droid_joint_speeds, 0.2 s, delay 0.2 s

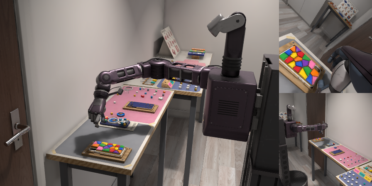R joints 90 24 -97 68 124 -61 -59, 552 -3 933, 0 1 -100, -6 100 1, 29, tips 13 10 91, 13 68 91, 5 37 62, -8 34 55, -18 33 49. Torso joints 631. Base. Camera 90 1056 1500, 25 -91 -34, -96 -27 3

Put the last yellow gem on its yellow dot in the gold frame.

done
